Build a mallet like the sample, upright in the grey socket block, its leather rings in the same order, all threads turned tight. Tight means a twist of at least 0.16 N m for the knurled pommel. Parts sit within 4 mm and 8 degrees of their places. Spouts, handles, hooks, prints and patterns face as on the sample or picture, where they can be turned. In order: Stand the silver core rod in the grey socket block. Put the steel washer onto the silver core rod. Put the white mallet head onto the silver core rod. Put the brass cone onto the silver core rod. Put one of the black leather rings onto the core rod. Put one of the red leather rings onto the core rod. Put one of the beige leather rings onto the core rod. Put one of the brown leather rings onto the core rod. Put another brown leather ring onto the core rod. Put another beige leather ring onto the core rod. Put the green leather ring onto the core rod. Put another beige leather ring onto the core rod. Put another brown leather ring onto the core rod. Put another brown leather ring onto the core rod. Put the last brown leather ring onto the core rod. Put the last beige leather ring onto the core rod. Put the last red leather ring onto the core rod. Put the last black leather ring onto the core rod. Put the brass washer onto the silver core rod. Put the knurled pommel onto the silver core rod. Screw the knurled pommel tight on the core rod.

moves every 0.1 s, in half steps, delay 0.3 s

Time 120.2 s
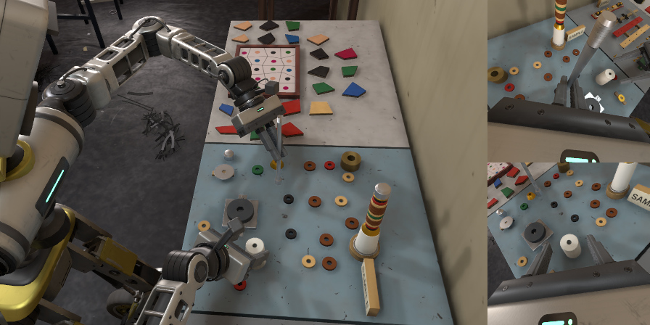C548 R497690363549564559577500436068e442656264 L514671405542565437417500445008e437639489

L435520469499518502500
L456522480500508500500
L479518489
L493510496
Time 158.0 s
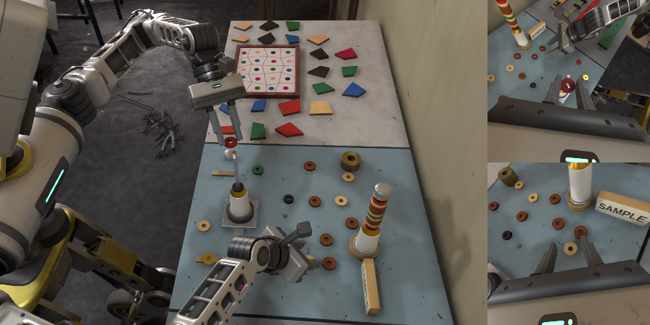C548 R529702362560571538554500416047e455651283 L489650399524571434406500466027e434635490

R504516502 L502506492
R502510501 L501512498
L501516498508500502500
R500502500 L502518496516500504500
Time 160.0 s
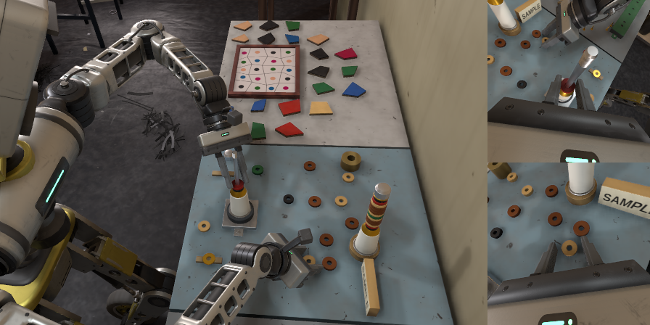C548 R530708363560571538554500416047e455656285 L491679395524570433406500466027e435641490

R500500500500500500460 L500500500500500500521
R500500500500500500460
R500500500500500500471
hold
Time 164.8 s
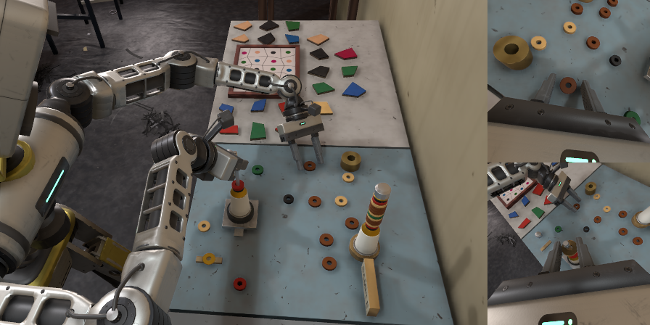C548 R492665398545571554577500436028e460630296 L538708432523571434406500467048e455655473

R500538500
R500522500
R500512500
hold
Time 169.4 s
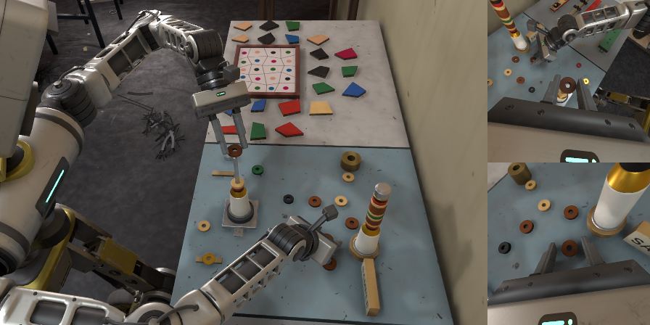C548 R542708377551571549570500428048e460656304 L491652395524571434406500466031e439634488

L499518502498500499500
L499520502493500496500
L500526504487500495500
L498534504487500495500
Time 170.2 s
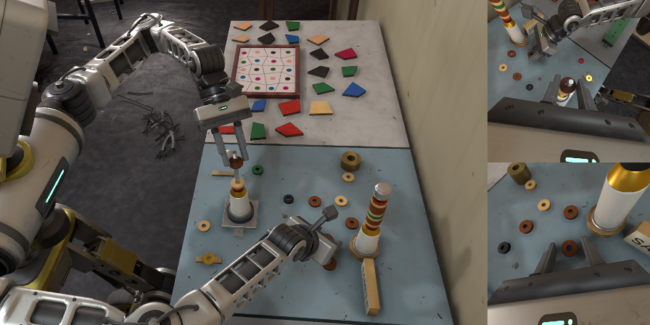C548 R542708377551570549570500428048e460656304 L491661395524572435406500466031e438637488

L500536500
L500522500
hold
hold
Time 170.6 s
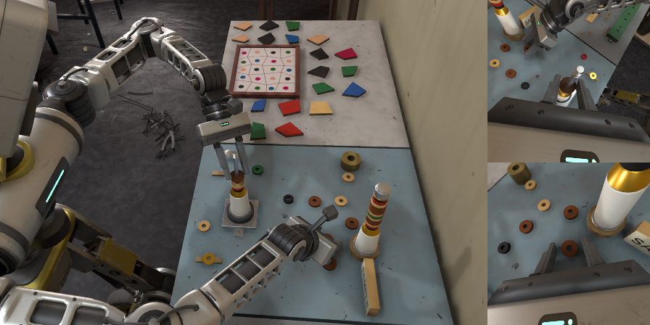C548 R542708377551570549570500428048e460656304 L491673395523571434406500466031e436640489

hold
R500500500500500500460 L500500500500500500516
R500500500500500500460
R500500500500500500460
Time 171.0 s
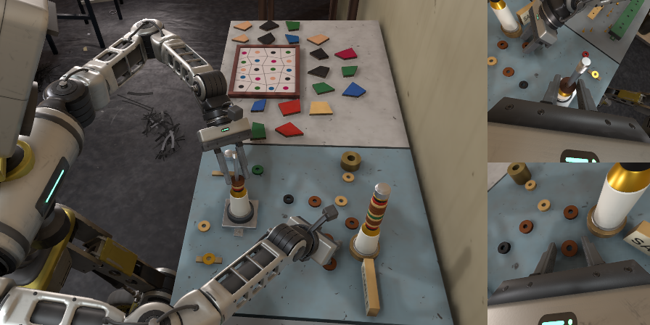C548 R542708377551570549570500428048e460656304 L491676395524571434406500466031e436641489

R500500500500500500490
R497494501500500500490 L499500502
R496480500500500500490 L497498505
R484458501 L496496512
R465436507 L494494520
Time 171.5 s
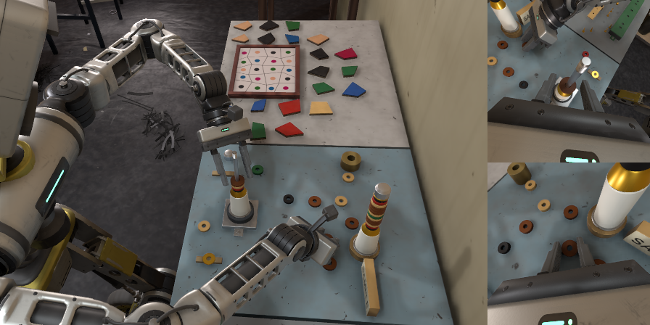C548 R542708377551570549570500428030e460656304 L491676395524571434406500466047e436641489

R446422508499498502500 L496496534
R434420511499496502500 L501498550
R427422512500494500500e494446459 L515506557
R423426514502494501500 L532514557
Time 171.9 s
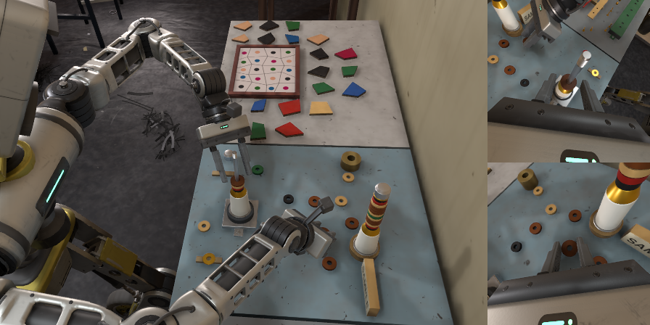C548 R538700378551570549570500428030e460651299 L490675397524571434406500466047e433640491

R420428515502494501500 L542520553
R420428515500494500500 L548522547e507498499
R419430517 L546522542e511498497
R418432519499496502500 L542520537
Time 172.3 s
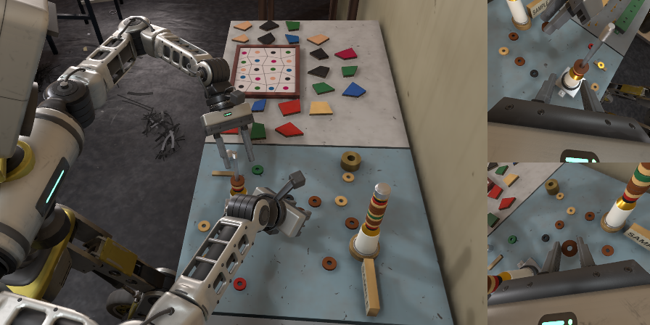C548 R522683380550570551572500431030e459640290 L493676409524571434406500466047e427640493

R417432520499494502500 L535520532
R419430521500494500500 L528514524
R427436523500496500500 L521510515
R439444527 L514506512
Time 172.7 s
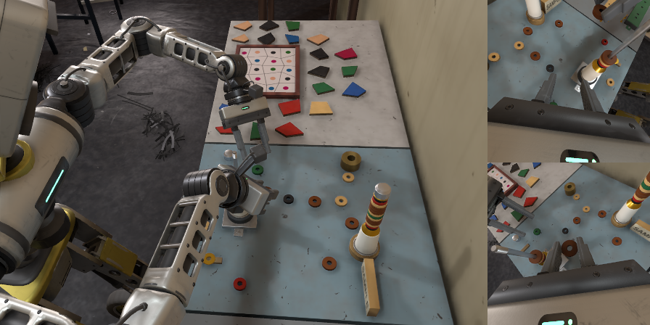C548 R505667384548570552574499433030e457630286 L503681418523571434406500466047e429640493

R459458526500498500500 L508504506
R483476525
R498490517
R501496507
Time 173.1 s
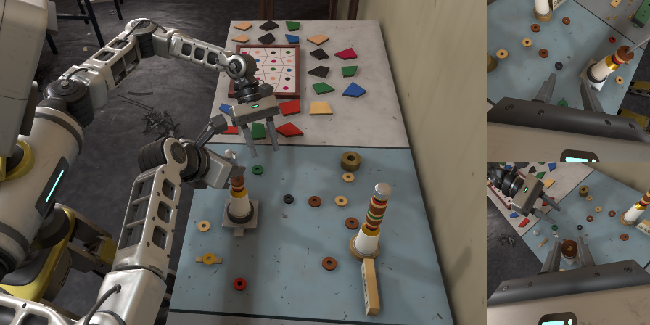C548 R489654388547570554576499435030e456621288 L508683422523571434406500466047e431641492

hold
R500500500
hold
R504502502
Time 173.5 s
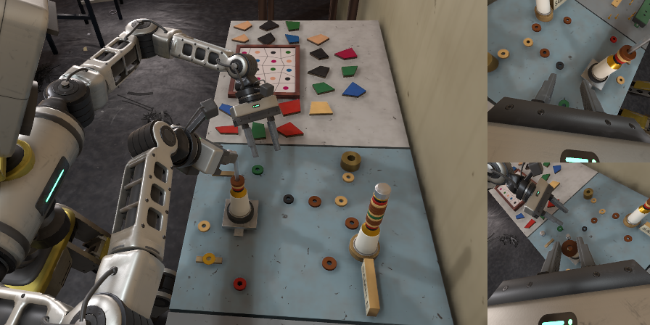C548 R487650392546570554576499435030e456619291 L508683422523571434406500466047e431641492

R509502509
R514502516
R519500523
R519500523
R514502516
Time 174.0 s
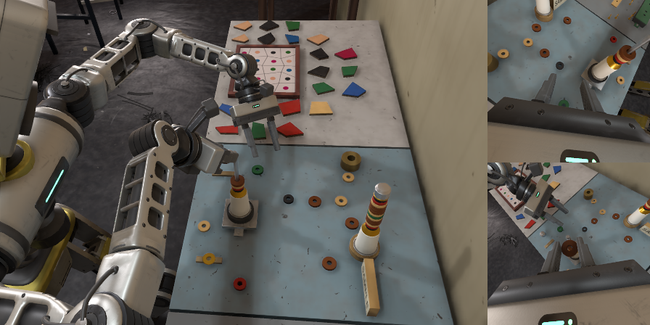C548 R488650393546570554576499436030e457619292 L508683422523571434406500466047e431641492

R507504508
R504508502
R502514501496500503500
R501516503490500511500
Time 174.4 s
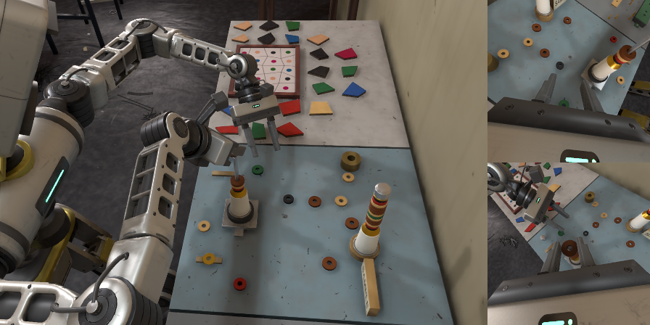C548 R491651397546570554576499436030e458620296 L508683422524571434406500466047e431641492

R502516505487500511500
R503516504492500507500e501492516
R502518501497500501500
R501520498505500496500
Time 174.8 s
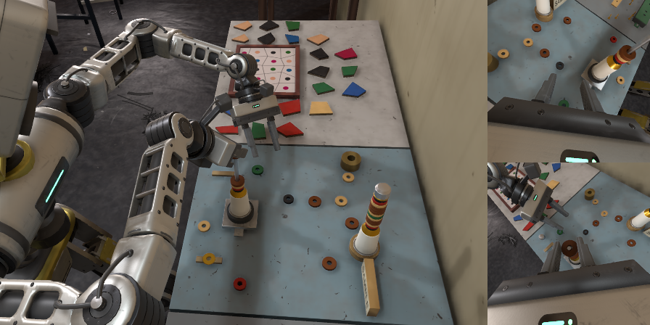C548 R492654398543575551576500435030e459620300 L508683422524571434406500466047e431641492

R499528497508500493500
R498540495511500492500
R497554496510500494500
R498564499
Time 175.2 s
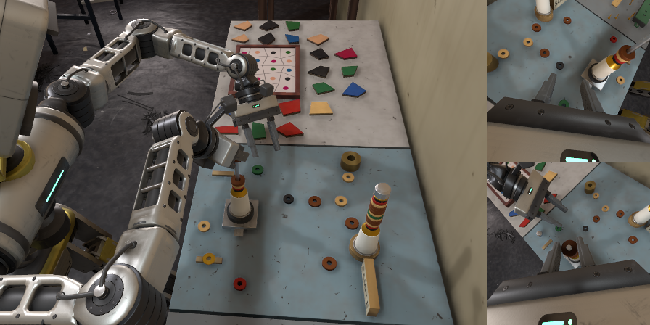C548 R492657398543576550576499436030e459620300 L508683422523571434406500466047e431641492

R497558501501500498500
R500540500
R500522500
hold
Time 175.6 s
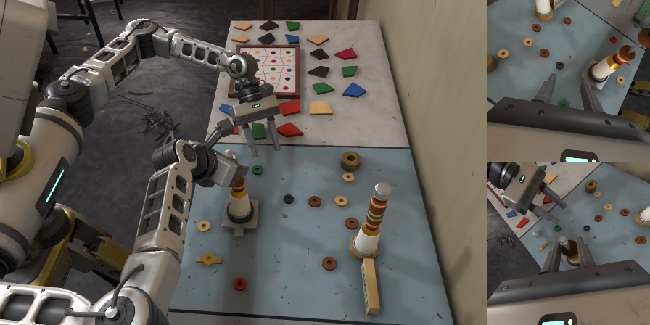C548 R492668398546570554576500435030e460628296 L508683422523571434406500466047e431641492

hold
hold
R500500500500500500516
hold
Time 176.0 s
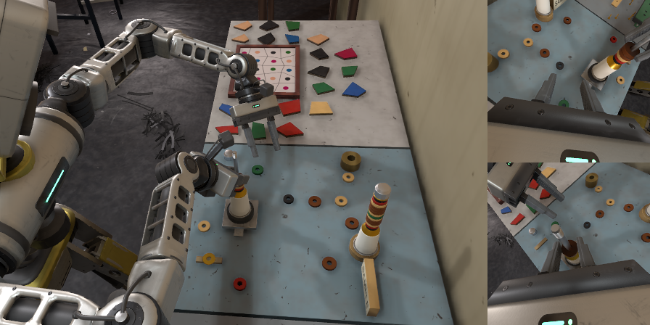C548 R492674398546570554576499435030e460632296 L508683422524571434406500466047e431641492

hold
hold
R499500497 L506502501498498499500
R496498495 L519504498498494499500
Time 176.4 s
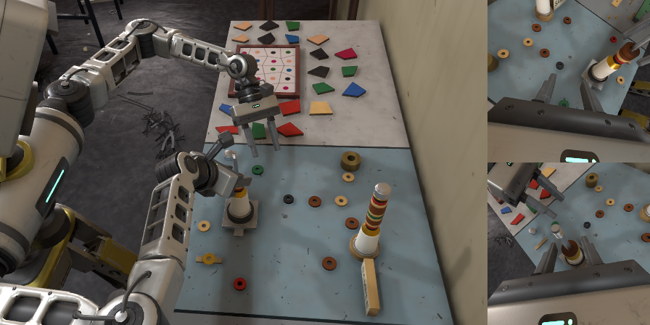C548 R492674398546570554576499435046e460632296 L508683422523571434406500466047e431641492

R490496488 L530506498500486500500
R485494481 L535506498502474501500
R476504481 L536506500500466500500
R463522490500498500500e497506485 L534506500501462498500
R454542494499494502500e498516490 L532506499501462498500
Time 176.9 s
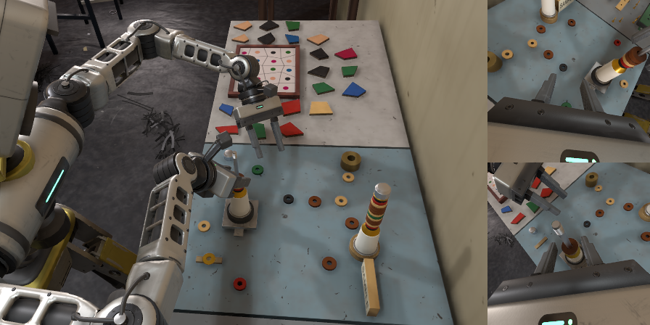C548 R491674397546570554576500435046e460631295 L512684422527571435408500462047e433642491

R451552495499488502500e498528490 L532506499500462500500
R451558490500484500500e496534482 L532506499500462500500
R451558486500482500500 L532506499500462500500
R455554483500484500500 L531506500500460500500e522496489
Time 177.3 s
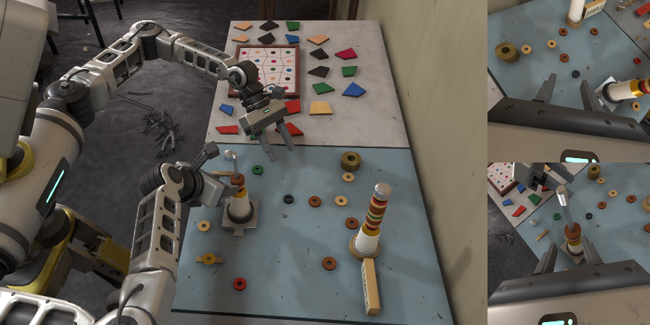C548 R483678394545570555578500437046e459633291 L519686422544571445421500438047e434642490

R462550483499486502500 L533506501500460500500e525496486
R471546487499488502500 L531508500498460499500e530500482
R481540493500492500500 L531508500500460500500
R492530498 L531506500500462500500
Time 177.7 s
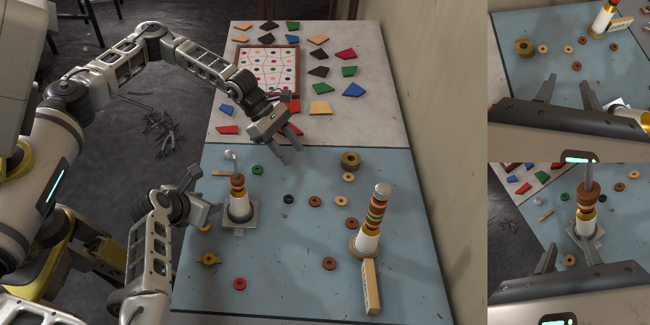C548 R473690391538570560585500447046e458641287 L526687422557571459442500419047e438642488

R498520499 L531508500500462500500
R500512500 L530508502500460500500
L530506502500460500500
L531508500500462500500
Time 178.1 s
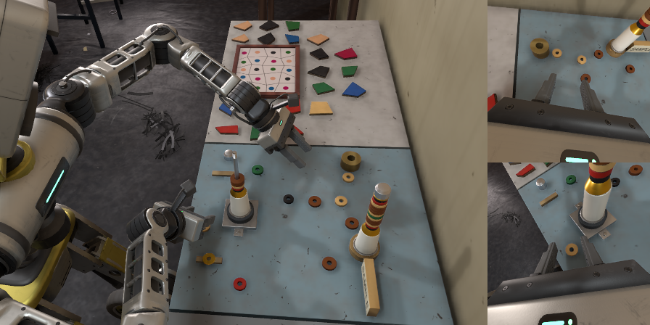C548 R468699389534571562588500452046e456647284 L534689422567571480471500404047e447643483

L531508500500462500500
L531508500500462500500
L529508501500462500500
L529508501501462498500
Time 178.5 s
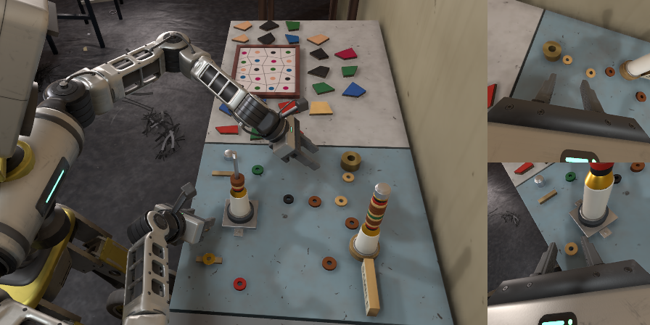C548 R468700389534571562588500452046e456648284 L541691422570571500499500400047e455645475

L530508499501462498500
L529510501500462500500
L527510500500462500500
L527510500500462500500e534500434
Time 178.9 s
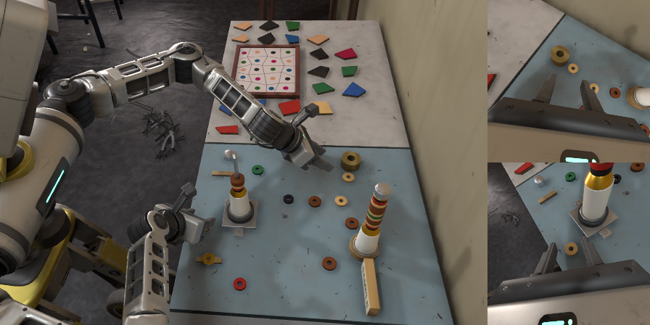C548 R468700389534571562588500452046e456648284 L547692422568571520528500404047e464647464

L528510499500462500500
L531512500500464500500
L536520500500470500500
L533522501501480498500
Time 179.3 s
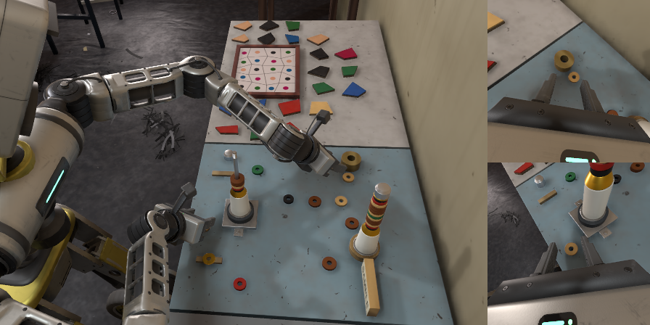C548 R468700389534571562588500452046e456648284 L553694422561571536551500414047e469648454

L522522500
L512516502500498500500
hold
hold
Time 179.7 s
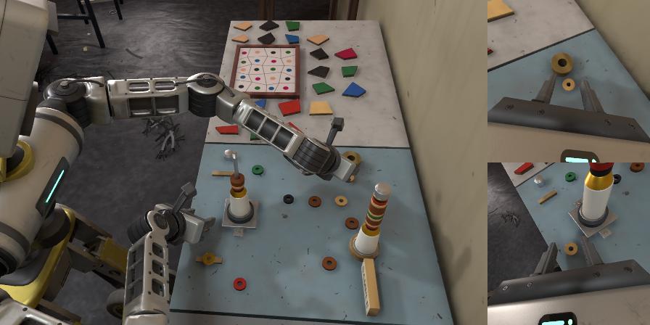C548 R468700389534571562588500452046e456648284 L560698422551571549569500428047e474650438

hold
hold
L502508501
L504518502
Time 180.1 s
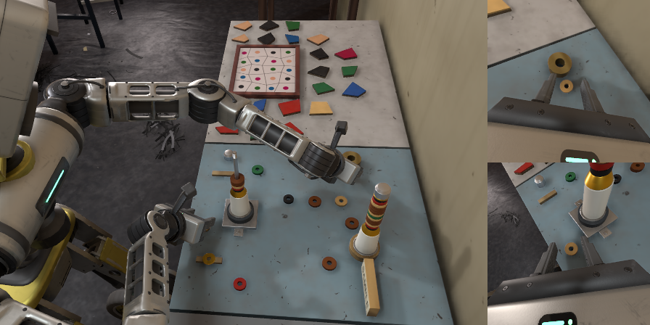C548 R468700389534571562588500452046e456648284 L561700423551571549570500428047e474651435

L505530503
L505536503
L504530502
L502518501
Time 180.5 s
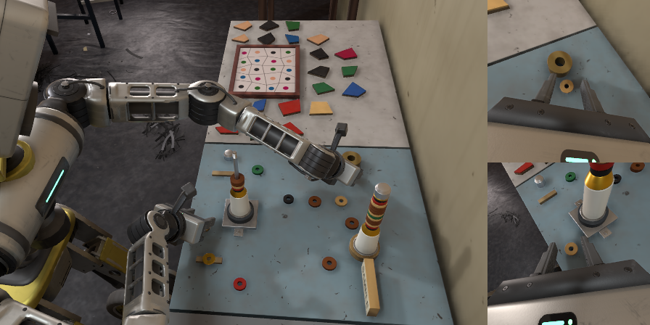C548 R468700389534571562588500452046e456648284 L562703423551571549570500428047e474652435

L502508501
L500502500
hold
hold
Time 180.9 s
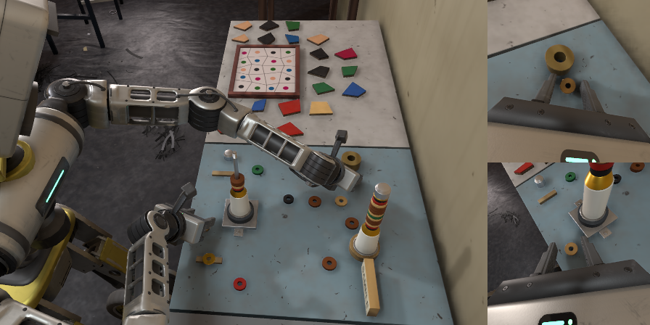C548 R468700389534571562588500452046e456648284 L563708423551571549570500428047e474655432

L500500500500500500460
L500500500500500500460
L500500500500500500460
L500500500500500500490
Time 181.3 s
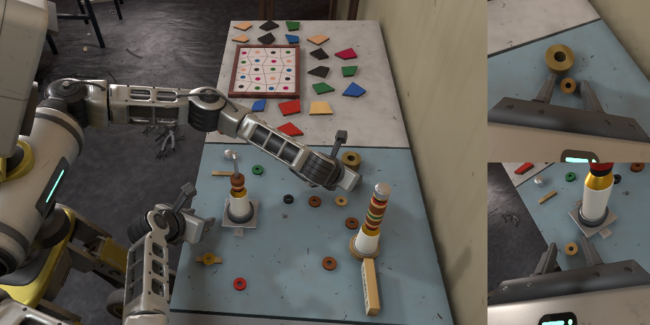C548 R468700389534571562588500452046e456648284 L562708423551571549570500428047e474655433

L500498500500500500490
L496486498500500500490
L490470497500502500500
L473452495500510500500
L456440493500518500500
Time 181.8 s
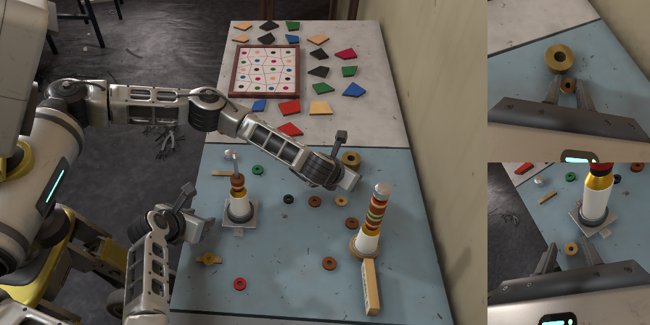C548 R468700389534571562588500452046e456648284 L562708423551571549570500428028e474654433

L454444494500526500500
L456458493499534502500
L462464491499538502500
L462466491500538500500
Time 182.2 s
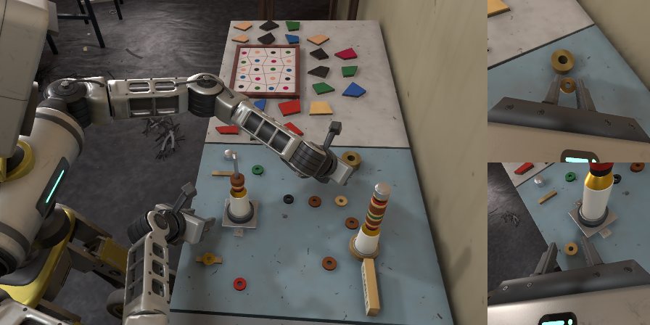C548 R468700389534571562588500452046e456648284 L557699422554570546564500423028e473650443

L462468491500538500500
L460470491500538500500
L460470491500538500500
L460470491499536502500
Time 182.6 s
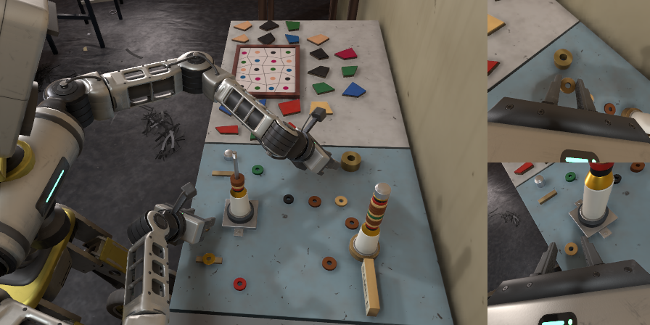C548 R468700389534571562588500452046e456648284 L548690420564571530542500409028e466646459

L460470491499536502500
L458470490500538500500
L457472491500538500500
L458472490500538500500
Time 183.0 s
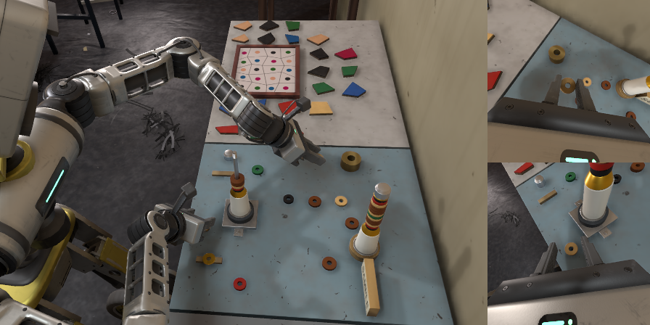C548 R468700389534571562588500452046e456648284 L538682418570571508511500401028e456642474

L458470490500538500500
L458470490499538502500e460484534
L458472490499536502500e462486530
L456474489500536500500e464490526
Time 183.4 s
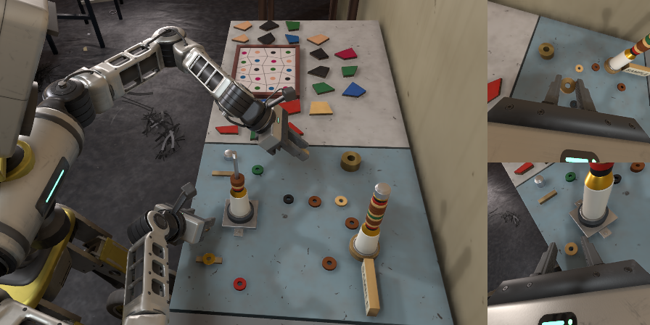C548 R468700389534571562588500452046e456648284 L530677416570571490486500401028e450641480

L456474489500538500500e464492522
L456472489500538500500
L456472489500538500500
L456472489500538500500
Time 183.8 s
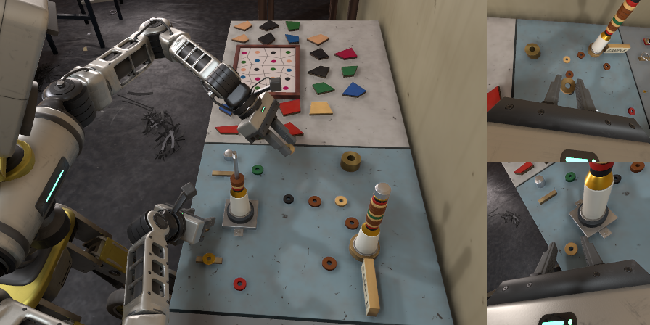C548 R468700389534571562588500452046e456648284 L520671414565571472460500409028e441638486

L456472489499538502500
L456472489500538500500
L457474487500538500500
L455474486500538500500
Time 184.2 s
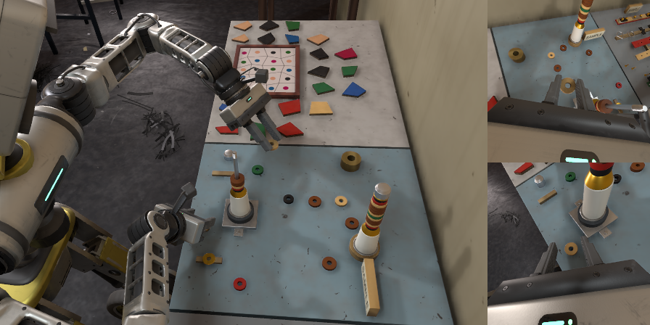C548 R468700389534571562588500452046e456648284 L510664411552571453433500426028e433637491

L454472485500538500500
L452470484500538500500
L450468479499530502500
L451468473499522502500
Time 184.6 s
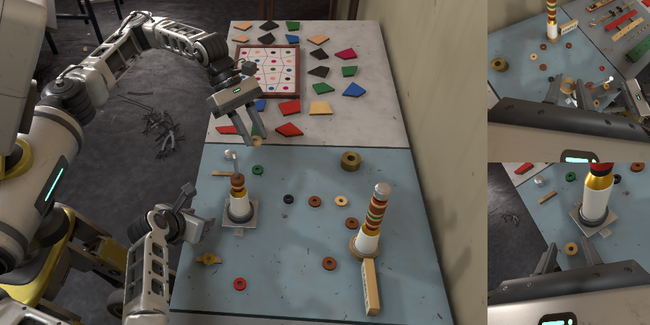C548 R468700389534571562588500452046e456648284 L501659409539571441417500445028e431636492

L466476474500512500500
L484488478
L496496487
hold
